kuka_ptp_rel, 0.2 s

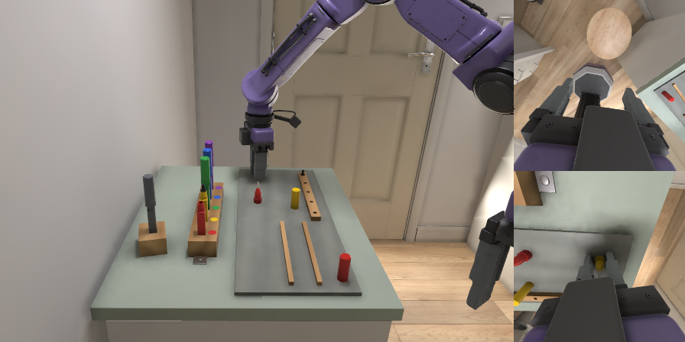R joints 149 43 -49 88 12 -48 -29, 303 -673 25, 0 0 -100, -34 -94 0, 26. L joints 142 -4 40 91 -5 -69 67, 475 -7 165, 0 0 -100, 0 -100 0, 94. Torso joints 694. Camera 834 57 421, -54 -74 -40, -82 58 3

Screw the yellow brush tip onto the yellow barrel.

R: PTP_REL {A1 -0.11, A2 0.16, A3 0.06, A4 -0.16, A5 -0.01, A6 0.00, A7 -0.03}
L: PTP_REL {A1 -0.03, A2 -0.06, A3 0.01, A4 -0.08, A5 0.03, A6 -0.05, A7 0.03}
